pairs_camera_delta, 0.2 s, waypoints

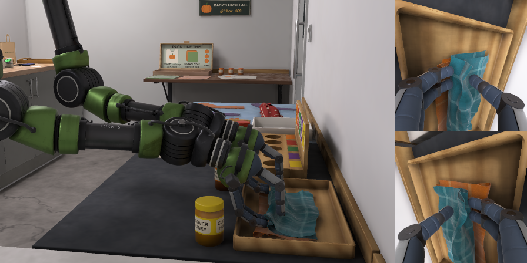R 145 165 904, 56 82 8, -81 53 26, 22, tips 0 -20 146, 12 19 146, -12 19 147. L 178 123 1091, 57 82 8, 81 -53 -25, 23, tips 0 20 146, 12 -19 147, -12 -19 146. Base. Camera 399, 0 -98 -21

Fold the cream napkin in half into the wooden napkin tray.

R: position x=-5 y=-9 z=-2 grip=+1 thumb thumb_x=+0 thumb_y=+0 thumb_z=+0 index index_x=+0 index_y=+0 index_z=+0 middle middle_x=+0 middle_y=+0 middle_z=+0 | L: position x=-5 y=-8 z=-1 rotation rx=+0.2 ry=-0.1 rz=+0.3 grip=+1 thumb thumb_x=+0 thumb_y=+0 thumb_z=+0 index index_x=+0 index_y=+0 index_z=+0 middle middle_x=+0 middle_y=+0 middle_z=+0 | base forward=+0 left=+0 turn_left=+0.0
